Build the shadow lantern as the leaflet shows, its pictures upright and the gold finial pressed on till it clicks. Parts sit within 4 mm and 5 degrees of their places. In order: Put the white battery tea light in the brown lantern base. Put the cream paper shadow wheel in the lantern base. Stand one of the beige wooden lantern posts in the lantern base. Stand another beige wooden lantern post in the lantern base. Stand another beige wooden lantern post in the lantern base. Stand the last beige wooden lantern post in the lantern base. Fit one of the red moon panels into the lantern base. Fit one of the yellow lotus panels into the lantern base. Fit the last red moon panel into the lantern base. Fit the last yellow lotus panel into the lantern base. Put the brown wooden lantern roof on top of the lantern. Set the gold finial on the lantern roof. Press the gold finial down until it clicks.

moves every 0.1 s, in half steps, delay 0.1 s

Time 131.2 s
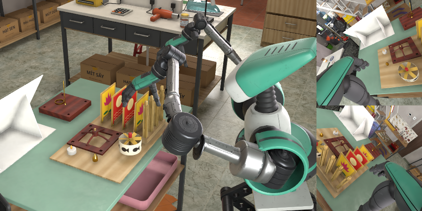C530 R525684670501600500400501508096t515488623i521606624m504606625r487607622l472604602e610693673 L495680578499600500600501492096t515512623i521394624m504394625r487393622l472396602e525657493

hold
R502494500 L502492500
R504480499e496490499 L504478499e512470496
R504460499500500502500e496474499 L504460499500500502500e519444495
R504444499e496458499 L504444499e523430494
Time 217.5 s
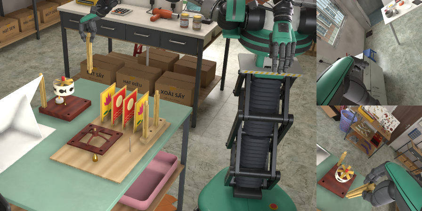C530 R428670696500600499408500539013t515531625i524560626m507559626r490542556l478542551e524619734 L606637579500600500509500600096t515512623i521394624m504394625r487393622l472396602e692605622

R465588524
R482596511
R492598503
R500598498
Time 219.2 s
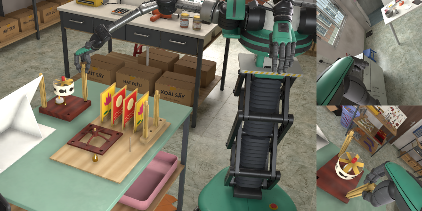C530 R421710701500600500408500538013t515531625i524560626m507559626r490542556l478542551e517630725 L606637579500600500509500600096t515512623i521394624m504394625r487393622l472396602e692605622

R500502500
hold
hold
R500508500
R500516500
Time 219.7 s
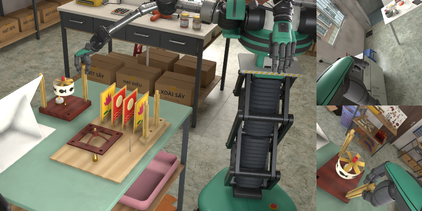C530 R421711701500600500408500538013t515531625i524560626m507559626r490542556l478542551e517631724 L606637579500600500509500600096t515512623i521394624m504394625r487393622l472396602e692605622

R500520500
R500516500
R500510500
hold
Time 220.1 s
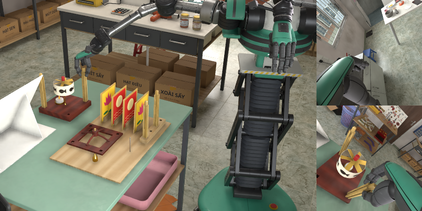C530 R421715701500600500408500538013t515531625i524560626m507559626r490542556l478542551e516632723 L606637579500600500509500600096t515512623i521394624m504394625r487393622l472396602e692605622

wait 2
Rt500507498i499496499m500497498r500501500
Rt500502500i500499500m500499500
Rt500499500i500501500m500501500r500499500
Rt500499500i500501500m500501500r500499500
Rt500498500i500502500m500502500
Rt500498500i500503500m500503500
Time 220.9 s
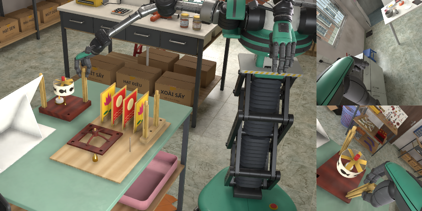C530 R421715701500600500408500538016t515529625i524561626m507561626r490542556l478542551e516632722 L606637579500600500509500600096t515512623i521394624m504394625r487393622l472396602e692605622

Rt500495500i500506500m500507500r500500501l500499501
Ri500506500m500507500r500498503l501497503
Rt500498500r500499506l500499504
Rr500499504l500499503
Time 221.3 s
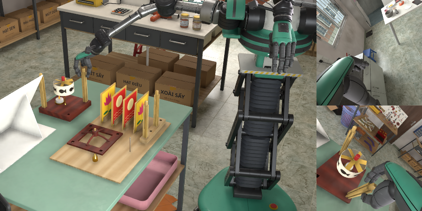C530 R421715701500600500408500538027t515525625i524567626m507568626r490541558l478540552e516632722 L606637579500600500509500600096t515512623i521394624m504394625r487393622l472396602e692605622

Rr500500503l500499505
Rm500500499r500500502l501499504
Rl501500504
Rr500500502l501500502
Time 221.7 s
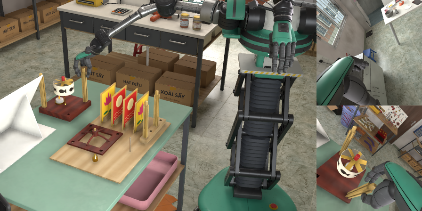C530 R421715701500600500408500538028t515525625i524568626m507569625r490540563l479539558e516632722 L606637579500600500509500600096t515512623i521394624m504394625r487393622l472396602e692605622

R500496500r500500502
R500484500r500500502l500500501
R502464500r500500502
R502438500
R506418499t500499499i500502499m500501500
